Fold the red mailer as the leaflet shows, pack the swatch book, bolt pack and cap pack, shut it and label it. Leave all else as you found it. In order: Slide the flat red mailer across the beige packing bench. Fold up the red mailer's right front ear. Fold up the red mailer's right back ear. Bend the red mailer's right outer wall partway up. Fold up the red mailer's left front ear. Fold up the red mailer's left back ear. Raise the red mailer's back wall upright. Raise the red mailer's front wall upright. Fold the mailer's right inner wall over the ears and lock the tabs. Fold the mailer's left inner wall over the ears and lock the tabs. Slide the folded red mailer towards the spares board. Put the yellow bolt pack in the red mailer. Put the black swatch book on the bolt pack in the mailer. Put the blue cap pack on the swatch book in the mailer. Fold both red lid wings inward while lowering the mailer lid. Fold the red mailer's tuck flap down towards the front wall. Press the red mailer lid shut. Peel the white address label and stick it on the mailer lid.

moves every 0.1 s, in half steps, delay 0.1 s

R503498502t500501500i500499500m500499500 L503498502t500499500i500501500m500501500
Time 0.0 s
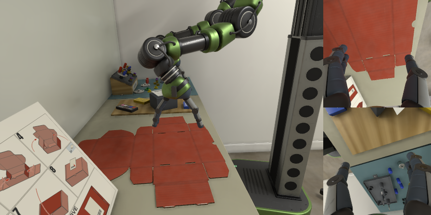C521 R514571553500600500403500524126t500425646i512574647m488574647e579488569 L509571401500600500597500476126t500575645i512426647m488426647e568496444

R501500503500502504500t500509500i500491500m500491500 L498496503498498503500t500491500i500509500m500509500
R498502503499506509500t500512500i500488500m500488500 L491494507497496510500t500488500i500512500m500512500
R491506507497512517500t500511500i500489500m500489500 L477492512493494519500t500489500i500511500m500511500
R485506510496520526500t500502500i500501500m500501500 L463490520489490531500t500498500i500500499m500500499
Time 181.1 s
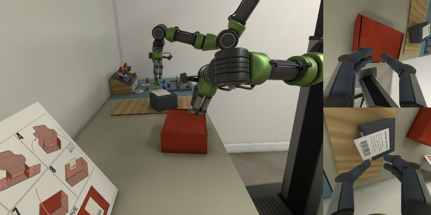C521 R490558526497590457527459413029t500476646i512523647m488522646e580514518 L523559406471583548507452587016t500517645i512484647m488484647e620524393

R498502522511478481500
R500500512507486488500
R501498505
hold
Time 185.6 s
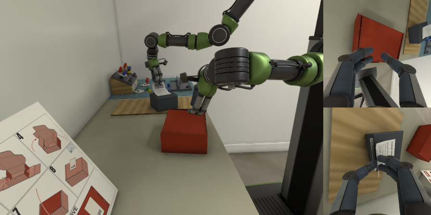C521 R491565526518588457535453419000t500494643i512509645m488509644e572508519 L523559406471583548507452587016t500517645i512484647m488484647e620524393

R508434491501508510500
R510448492503518523500m500497499
R514458492503526530500t500503500i500497499
R514462492501530533500
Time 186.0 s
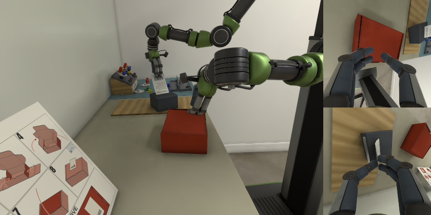C521 R491555525512589457534456417000t500494643i512508645m488508645e575510519 L523559406472583548507452587016t500517645i512484647m488484647e620524393

R514462485499532532500
R516466477498534531500t500503499i500496499m500496499
R519472465496536530500
R524478456493536528500t500503499i500495498
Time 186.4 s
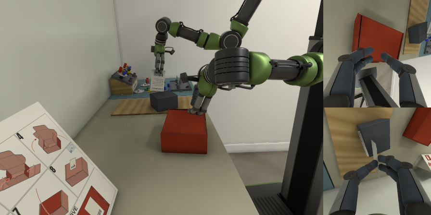C521 R493548522484589458525462411000t500494644i512509645m488509645e589518515 L523559406471583548507452587016t500517645i512484647m488484647e620524393

R525486445489536526500t500504499
R529492440487536525500i500495498m500495498
R529498436485538521500
R530500434483538520500
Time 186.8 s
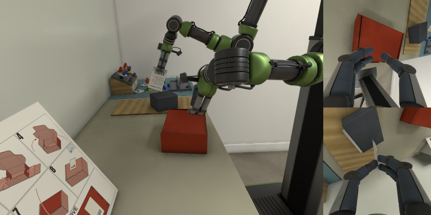C521 R496546513462583459511460409000t500494644i512508645m488509646e602523511 L523559406471583548507452587016t500517645i512484647m488484647e620524393

R530502430482538519500
R529502427482536519500i500494498
R532502423480536518500
R531502421477536519500t500505498m500494498
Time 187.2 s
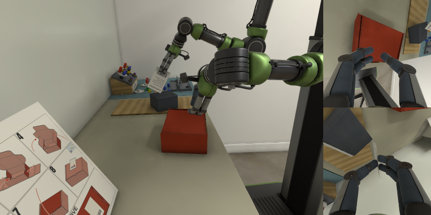C521 R501546501444574462496452412000t500494644i512508645m488509646e614525509 L523559406471583548507452587016t500517645i512484647m488484647e620524393

R533504417475536518500
R533504417475536518500
R535504414474534517500
R535504414473534519500
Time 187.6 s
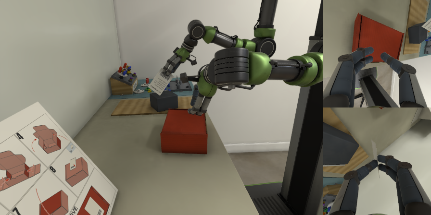C521 R505547487429562467484440422000t500494644i512508646m488508646e624526509 L523559406471583548507452587016t500517645i512484647m488484647e619524393

R535504409471532518500
R535506409469532517500
R536508408467532516500
R538510409469530514500
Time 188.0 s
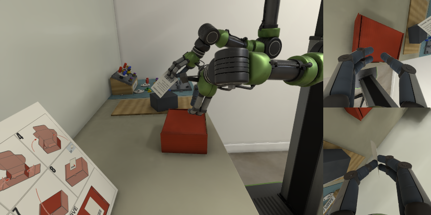C521 R510548472417549472477426436000t500494644i512508646m488508646e630526511 L523559406471583548507452587016t500517645i512484647m488484647e619524393

R538508409469530514500
R538510409467530513500
R537508410466530515500
R537510410465528512500
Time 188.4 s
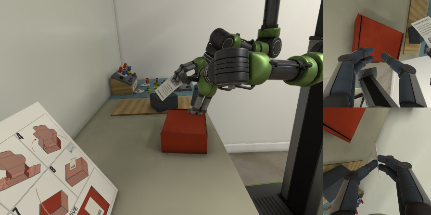C521 R515549458410539479474416453000t500494644i512508646m488508646e630526512 L523559406471583548507452587016t500517645i512484647m488484647e619524393

R533508413465528512500
R532508414464528509500
R530516418465530507500
R527524423466532506500
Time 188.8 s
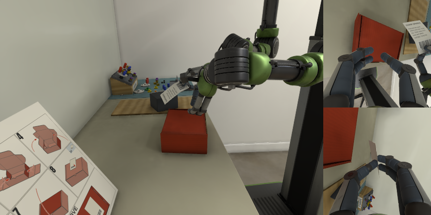C521 R521550444405529488475407475000t500494644i512508646m488508646e627526510 L523559406471583548507452587016t500517645i512484647m488484647e619524393

R518540439472536504500
R508552458477536503500
R501550479484532500500
R500538493489524498500
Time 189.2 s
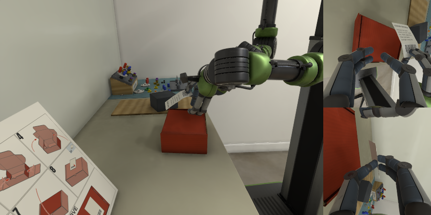C521 R524556433403525503475403496000t500494644i512508646m488508646e621526502 L523559406471583548507452587016t500517645i512484647m488484647e619524393

R500520500
hold
hold
hold
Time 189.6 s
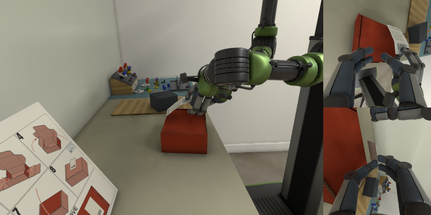C521 R523561432404526512474403503000t500494644i512508646m488508646e619525498 L523559406471583548507452587016t500517645i512484647m488484647e619524393

R502498501
hold
R507498500499502502500 L491502511
R518498501499508502500 L473506530
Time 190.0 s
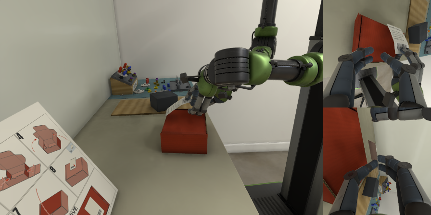C521 R523561431404526512474403503000t500494644i512508646m488508646e619525498 L523559406471583548507452587016t500517645i512484647m488484647e619524393

R526504499500510500500 L455510548500502500500
R528512500500512500500 L446510559
R521522501499508497500 L444510560
R516528500499506495500 L444512560500502500500
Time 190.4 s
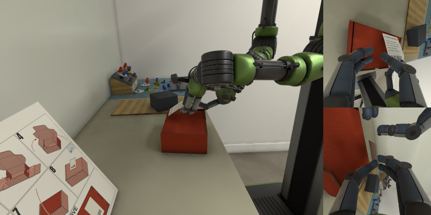C521 R527562431405526517475403505000t500494644i512508646m488508646e619525497 L516561413472583548507452587016t500517645i512484647m488484647e615523393

R512532500496502486500 L444512560
R512532500494500478500 L444512560
R512530500495500474500 L456514558
R512524500495500474500 L478518552
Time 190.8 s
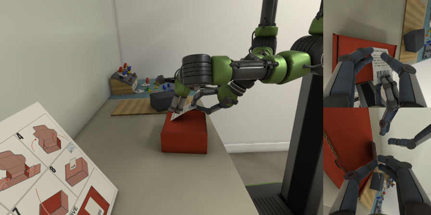C521 R529568431408534518467406507000t500494644i512508646m488508646e619525496 L506563423473583548508452587016t500517645i512484647m488484647e606521394

R509516501497500482500 L499520548
L510522546
L514526543
L513532540
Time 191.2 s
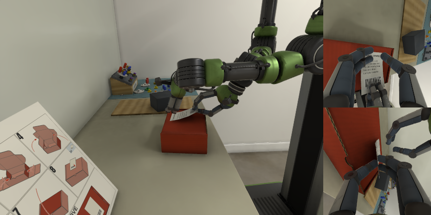C521 R530571431412543518458410509000t500494644i512508646m488508646e618525496 L505567431473583548508452587016t500517645i512484647m488484647e605520396

R502498501 L511536532
L508538521
L506536513
L505526508
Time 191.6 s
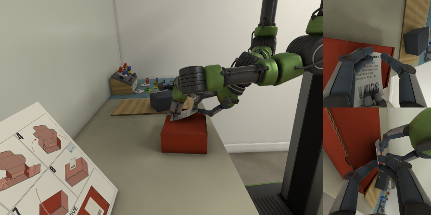C521 R530571431412543518457410509000t500494644i512508646m488508646e618525496 L507574436473583548508452587015t500517645i512484647m488485647e606521398

Rt500502499i500497499m500497499 L504516505
Rt500501500i500501500m500501500 L503510502500502500500m500496501
Rt500499500i500502500m500502500 Lm500494502
Rt500497500i500503500m500503500 Lm500492503
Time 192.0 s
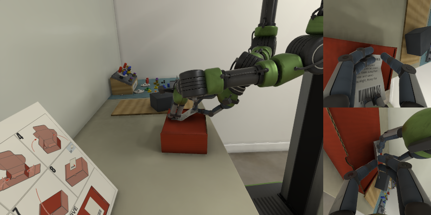C521 R530571431412543518457410509000t500494645i512509646m488509646e618525496 L507575436473583549509452587013t500517645i512484647m488490644e605521398

Rt500496500i500504500m500504500 Lm500490504
Rt500492500i500504500m500504500 Lm500489504
Rt500491501 Lm500487505
Rt500491501i500503501m500502501 Lm500486505
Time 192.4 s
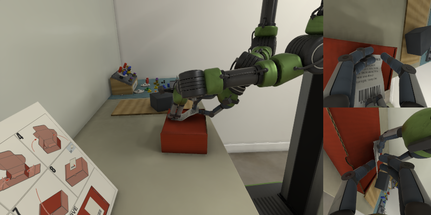C521 R530571431412543518458410509009t500487645i512513646m488513646e618525496 L507575436473583549509452587013t500517645i512484647m488490644e605521398

Rt500493501m500502501 Lm500485505
Lm500484505
Lm500483506
L503508502m500482506
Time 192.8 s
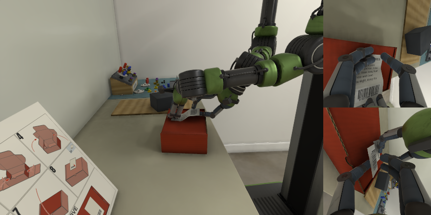C521 R530571431412543518458410509017t500480646i512515647m488515647e618525496 L507575436473583549509452587013t500517645i512484647m488489644e605521398

Rt500501500 Lm500481506
Rt500502500 Lm500481506
R506498501 Lm500480506
R514498499t500502500 Lm500479506
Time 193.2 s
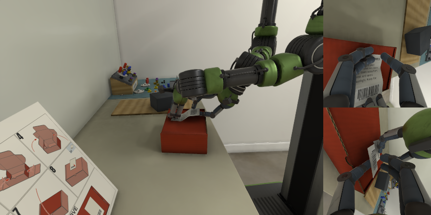C521 R530571431412543518458410509016t500481646i512515647m488515647e618525496 L507575436473583549509452587014t500517645i512484647m488488645e605521398

R530496497t500502500 Lm500478506
R547494495 Lm500477506
R559486495t500505498 Lm500476506
R561476499 Lm500475506
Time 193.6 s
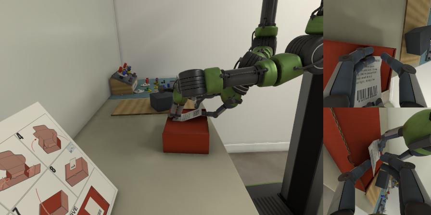C521 R535570430412543518458410509017t500480647i512515647m488515647e620525497 L507575436473583549509452587014t500517645i512484647m488488645e605521398

R557462513t500506498 L503502502m500474506
R556454538t500503499 L506484501m500477505
R552454561t500502499 L514478499
R549458582 L530482497
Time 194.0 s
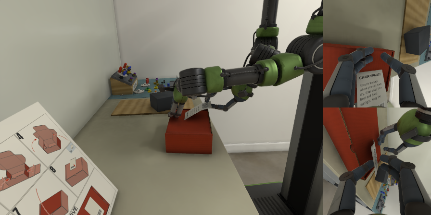C521 R544565433412543517457410509012t500486645i512515647m488515647e623526502 L507573437473583549509452587017t500517645i512484647m488481648e605521398

R544464594t500491500i500508500m500508500 L535496495
R543466600t500479500i500517500m500517500 L530510497m500493501
R538470592t500468500i500524500m500524500 L517520499m500497500
R531476577t500467498i500522500m500522500 L510528499m500499500
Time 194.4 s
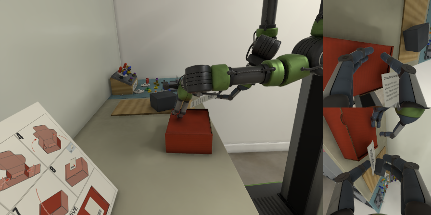C521 R552558450412544517457410509044t500468645i512529647m488529647e631525520 L511572436472583549509452587021t500517645i512484647m488473649e611522398

R519484553t500474497 L507520500m500501500
R510492529t500483497 L509498501m500500501
Rt500492499 L520486502m500498502
Rt500499501 L535484500m500498501
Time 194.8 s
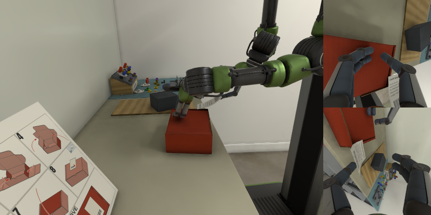C521 R555556457412544517457410509084t500442642i512542647m488542647e635524526 L512573436473583548509452587019t500517645i512484647m488478648e611523398

Rt500504502 L540494496m500502500
R504498500500500500500t500507502 L531508495m500506498
Rt500509502 L515518498
Rt500509501 L504524500m500504499
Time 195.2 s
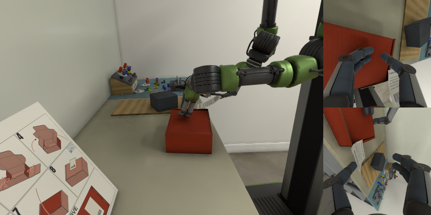C521 R555556457412543517457410509079t500446644i512543647m488543647e635524526 L517573435473583549509452587017t500517645i512484647m488481648e616524398

Rt500508501 L503512499
Rt500507501 L504486500
L516476500
Rt500503500 L532478498
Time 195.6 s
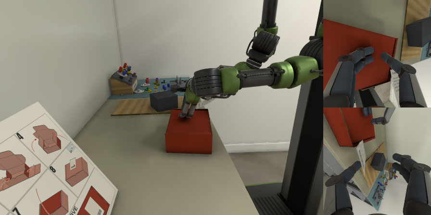C521 R555556457412544517457410509069t500456646i512543647m488543647e635524526 L518573435473583549509452587016t500517645i512484647m488484647e617524398

Rt500502500 L538494495
Rt500501500 L530510497
L515518498
Rt500499500 L505524499
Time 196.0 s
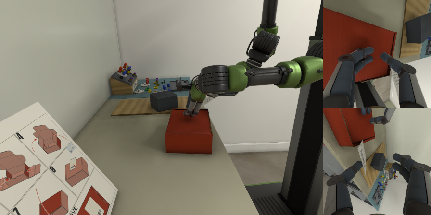C521 R555556457412544517457410509068t500458646i512543647m488543647e635524526 L523573434473583549509452587016t500517645i512484647m488484647e622525398

L503512499
L504486500
R502500501t500499500 L516474500
Rt500499500 L532476498
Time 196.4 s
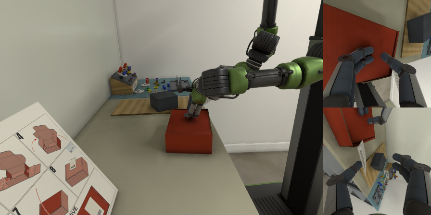C521 R555556457412544517457410509068t500457646i512543647m488543647e635524526 L523573434473583549509452587016t500517645i512484647m488484647e623525398

Rt500498500 L538494495
L530510497
L515520498
L504524500
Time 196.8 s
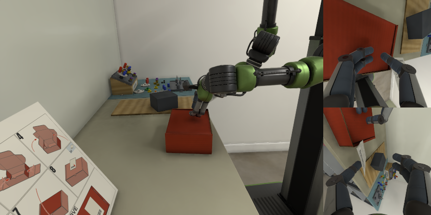C521 R555556457412544517457410509070t500456646i512543647m488543647e635524526 L528573433473583549509452587016t500517645i512484647m488484647e627526398

L503510499
L504478500
L506452501
L503432502m500499500
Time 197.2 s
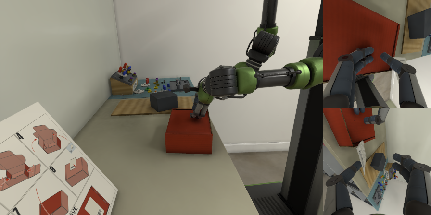C521 R555556457412544517457410509070t500455646i512543647m488543647e635524526 L528572433473583549509452587016t500517645i512484647m488484647e628526398

L503434495t500509500i500492500m500492500
L501446482t500517500i500484500m500483500
L499458469t500518500i500482500m500482500
L498464464
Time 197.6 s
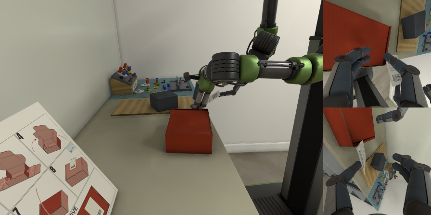C521 R555556457412544517457410509070t500455646i512543647m488543647e635524526 L529562431473583549509452587043t500531646i512471647m488471647e628526398

Rt500500499 L498466464
L501466463
Rt500501500 L501466463
L499466462
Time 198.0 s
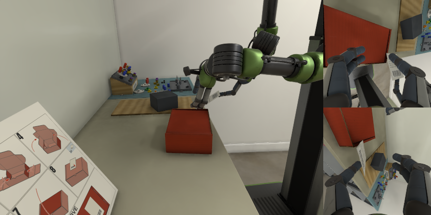C521 R555556457412544517457410509070t500456645i512543647m488543647e635524526 L528557425473583549509452587054t500536645i512465647m488465647e627526398

L499468462
L498468464
L499470467
L500474472
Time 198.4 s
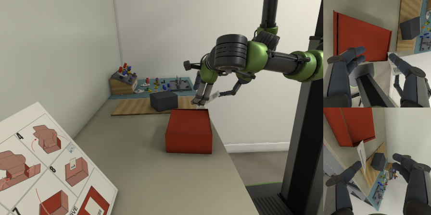C521 R555556457412544517457410509069t500456645i512543647m488543647e635524526 L528551418473583549509452587054t500536645i512465647m488465647e624525396

L502482480
hold
hold
Rt500499500
